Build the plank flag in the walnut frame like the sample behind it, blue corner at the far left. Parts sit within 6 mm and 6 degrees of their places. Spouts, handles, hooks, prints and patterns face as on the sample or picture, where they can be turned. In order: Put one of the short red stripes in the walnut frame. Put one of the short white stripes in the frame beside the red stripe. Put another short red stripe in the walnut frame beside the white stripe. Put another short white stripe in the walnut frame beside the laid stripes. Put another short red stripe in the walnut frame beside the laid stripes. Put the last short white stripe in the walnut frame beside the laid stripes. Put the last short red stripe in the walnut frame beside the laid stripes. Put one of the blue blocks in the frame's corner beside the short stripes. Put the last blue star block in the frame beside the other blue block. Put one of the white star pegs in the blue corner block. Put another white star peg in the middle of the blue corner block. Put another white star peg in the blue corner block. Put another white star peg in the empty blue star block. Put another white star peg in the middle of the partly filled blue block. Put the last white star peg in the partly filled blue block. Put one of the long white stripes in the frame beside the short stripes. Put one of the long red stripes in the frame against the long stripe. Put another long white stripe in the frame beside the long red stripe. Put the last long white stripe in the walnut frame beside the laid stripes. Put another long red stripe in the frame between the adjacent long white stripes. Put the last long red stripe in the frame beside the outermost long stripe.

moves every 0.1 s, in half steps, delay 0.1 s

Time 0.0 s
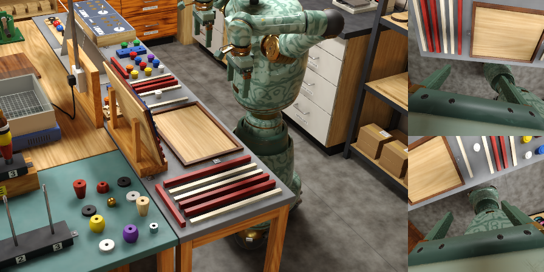C535 R505710717500600500465500594110e481659785 L534712628500600500466500594110e605658640

hold
L502500499
L507502497501498502500
L514506491504492503500e516518492
R503498501 L522512485506488504500e524532484
L528520480509486505500e530546479
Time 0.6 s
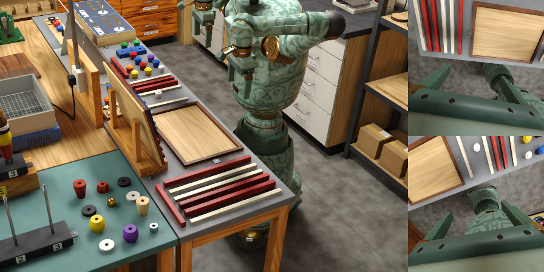C535 R504710717500600500465500594110e481659785 L535713627499600501464499593110e607659639

L530530479511484504500e534558475
L529538482513484505500e530570470
L522548485515484504500e525580468
L510556493516488501500e512588465
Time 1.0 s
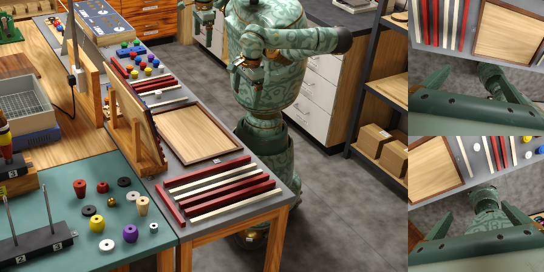C535 R505710717500600500465500594110e481659785 L541719623495599509454490588110e614672634

L496560502515492499500e495594462
L480558510514496498500e479594461
L467554518510502497500e462590463
L452548525505506497500e445580464
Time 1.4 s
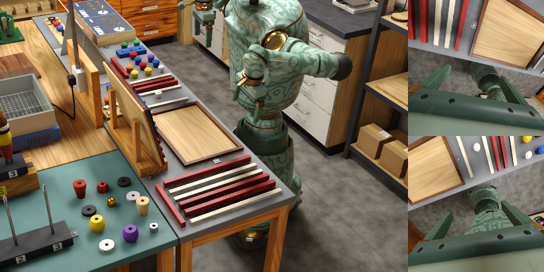C535 R505710717500600500465500594110e481659785 L540731622493598520448479583110e614691626

L441538530500510496500e432564470
L436526533496514495500e421550474
L436514533489514496500e419536479
L439502529486514498500e420514485
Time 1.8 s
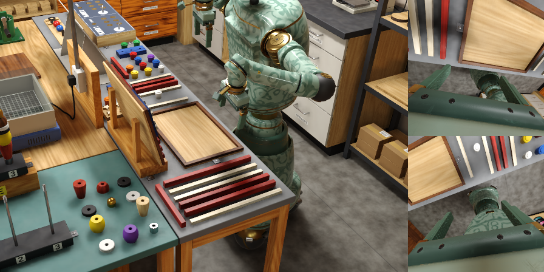C535 R505710717500600500465500594110e482659785 L528740628497598521453480586110e599706619

L444494527481514498500e427500491
L449488522481512498500e431494495
L458486518482510500500e442488499
L469486515485506501500e458488500
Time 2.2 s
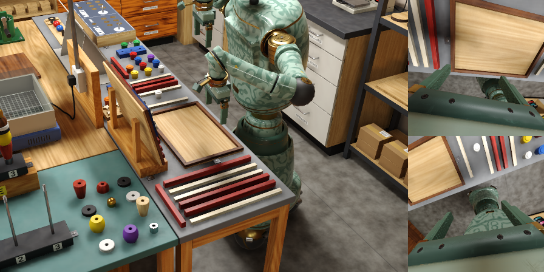C535 R505710717500600500465500594110e482659785 L515739634501600509462492592110e583707617

L480490510489504501500e476488501
L489494505e485496501
L496496502498502501500e494498501
hold
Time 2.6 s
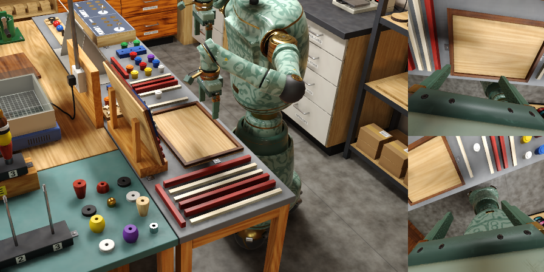C535 R505710717500600500465500594110e482659785 L510737636501600500465500594110e576705617

hold
L501500502
hold
R503500501499500498500
R508500498498502496500
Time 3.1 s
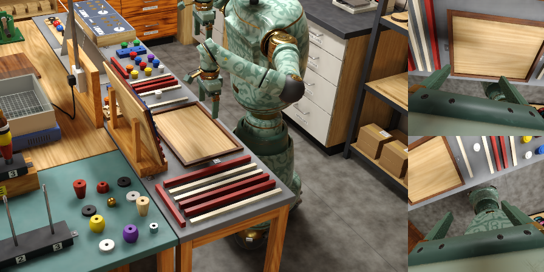C535 R505710717500600500465500594110e481659785 L510737636500600500466500594110e576705617

R513500496496506491500e497502504
R522500494493508486500e495502509
R527498491491510482500e492506511
R535496490489514477500e488510512
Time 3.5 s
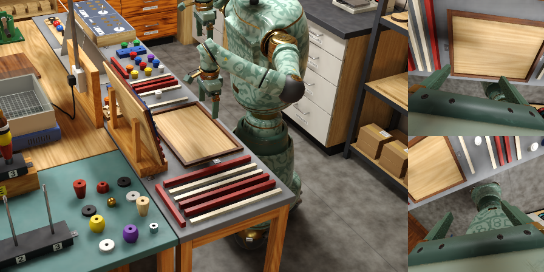C535 R507710716506600497469505595110e481659786 L510737636500600500466500594110e576705617

R542492486488518470500e485512516
R548486484487522464500e485512519
R553478481486528458500e483514519
R558470479487532451500e481518520
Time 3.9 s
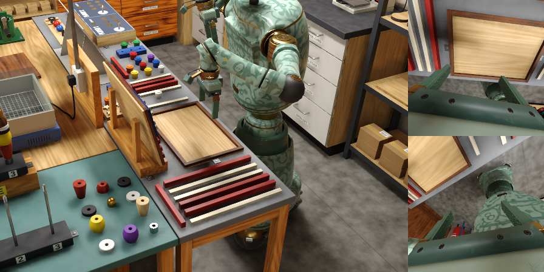C535 R516709713526596486484518597110e478661788 L510737636500600500466500594110e576705617

R560460478490536443500e480520523
R558446477492542437500e479522526
R551432473497546428500e477526526
R544418472502550421500e478526528
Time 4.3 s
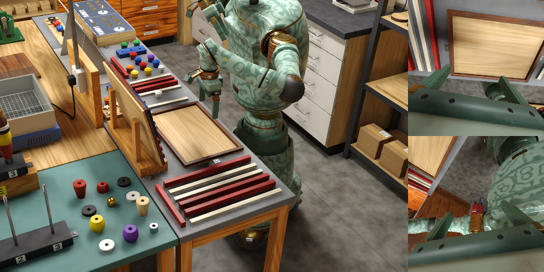C535 R528700708555578469519525595110e474665793 L510737636500600500466500594110e576705617

R527406469508554414500e479526530
R509398469511554408500e478530533
R487396468516556399500e479534530
R460398468524556393500e479536535
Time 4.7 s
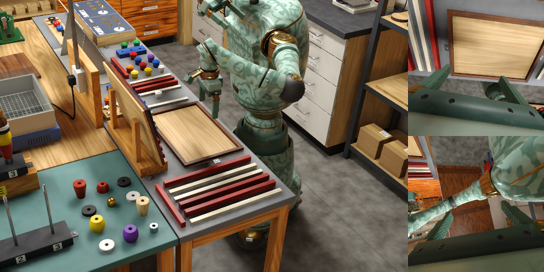C535 R534681702575539446561494579110e470670799 L510737636500600500466500594110e576705617

R432406470530556386500e481536538
R407424474532554382500
R386448479536552381500
R366474484538554375500
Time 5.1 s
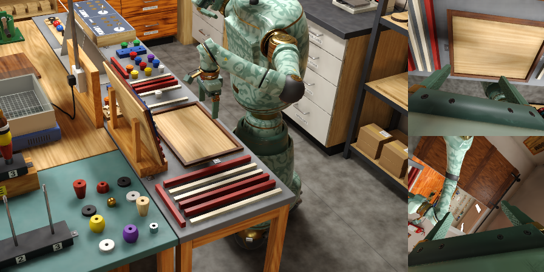C535 R521662695560496420554429544110e466677807 L510737636500600500466500594110e576705617

R353504495538554375500
R342536509537556378500
R335564526536558381500
R338588547534562386500e497538548
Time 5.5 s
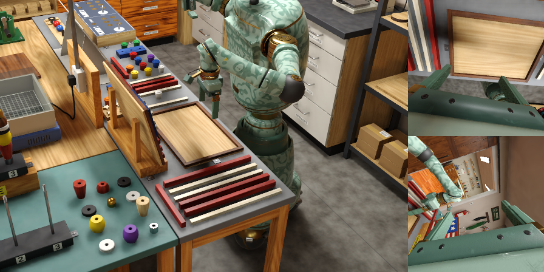C535 R491662694513488402481402510110e464684815 L510737636500600500466500594110e576705617

R345606570532566391500e499540549
R355620594533570398500e504536554
R369628616532570405500e511526559
R393628633532570414500e515520559
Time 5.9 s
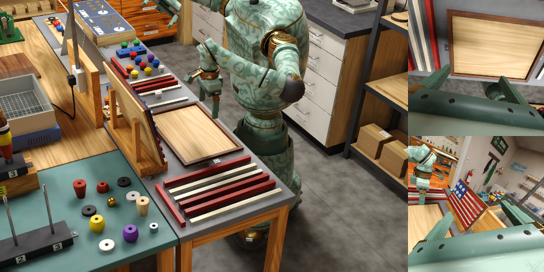C535 R457684707468521408419443515110e464692827 L510737636500600500466500594110e576705617

R417622646533568420500e517524558
R442614652532566427500e519522553
R467604653532560433500e522522554
R488590650531554441500e523516549
